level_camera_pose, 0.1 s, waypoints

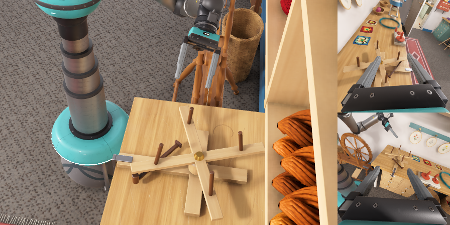R -445 759 819, 92 39 1, 9 -17 -98, 80. L 83 835 834, -23 46 -86, -95 -30 9, 77. Camera 1905, 1 76 65, 100 -2 0
R389690455592539501509483402080 L521709458477546414405470509077

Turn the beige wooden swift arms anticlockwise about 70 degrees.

L525715456491553416403475494077
